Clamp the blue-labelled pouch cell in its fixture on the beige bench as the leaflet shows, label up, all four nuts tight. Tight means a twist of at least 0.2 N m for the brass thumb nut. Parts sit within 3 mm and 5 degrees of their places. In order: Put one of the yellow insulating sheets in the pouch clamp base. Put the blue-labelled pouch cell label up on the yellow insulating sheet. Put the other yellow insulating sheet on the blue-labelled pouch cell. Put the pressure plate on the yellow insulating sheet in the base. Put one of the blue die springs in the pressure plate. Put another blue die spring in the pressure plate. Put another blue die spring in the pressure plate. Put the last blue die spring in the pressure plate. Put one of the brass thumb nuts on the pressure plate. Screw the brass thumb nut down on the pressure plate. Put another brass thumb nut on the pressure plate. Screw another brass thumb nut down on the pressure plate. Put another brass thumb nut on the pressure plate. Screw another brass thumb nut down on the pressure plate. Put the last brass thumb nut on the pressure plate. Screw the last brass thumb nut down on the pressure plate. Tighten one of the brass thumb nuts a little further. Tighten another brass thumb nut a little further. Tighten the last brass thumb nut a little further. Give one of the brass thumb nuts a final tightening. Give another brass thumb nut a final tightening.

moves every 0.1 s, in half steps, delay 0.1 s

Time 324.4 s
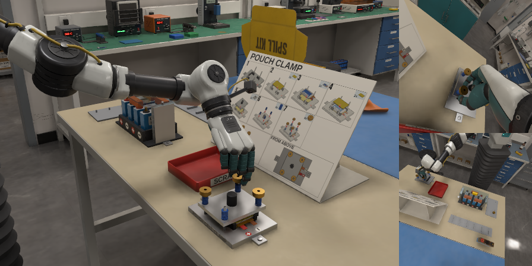C523 R519607441500600500546500411017t513525624i517569626m507545569r490541563l478540556e427545448

Rt486507500i514493500
Rt491509500i508492500
Rt499509500i500491499
Rt507511499i495490497
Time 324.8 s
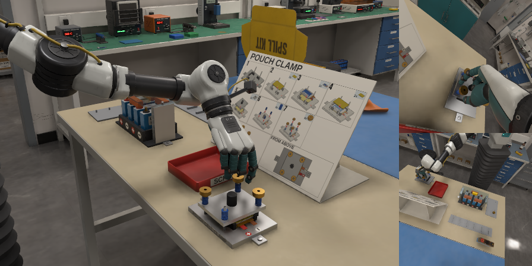C523 R519607441500600500546500411006t498532624i531562626m507545569r490541563l478540556e427545448

Rt509510499i494490497
Rt509505499i495493498
Ri495494498
Rt510505499
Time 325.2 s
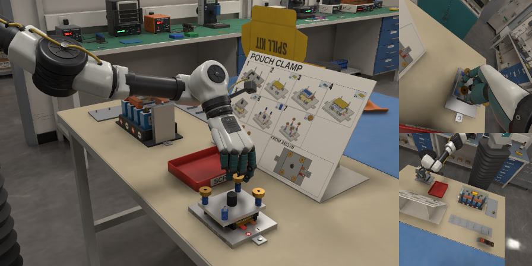C523 R519607441500600500546500411002t501535624i528559626m507545569r490541563l478540556e427545448

Rt510506499i494494497
Rt511506498i494494497
Rt511507498i493494497
Rt511508497i495492497
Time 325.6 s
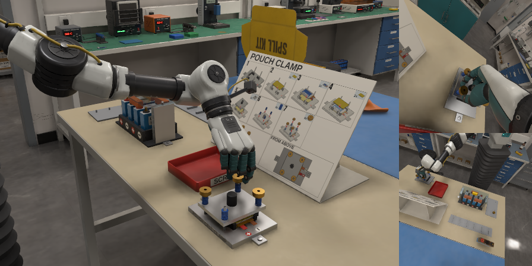C523 R519607441500600500546500411007t505531625i523562626m507545569r490541563l478540556e427545448

Ri495492497
Rt508510497
Rt503499500i498502500
Rt501496500i500505500
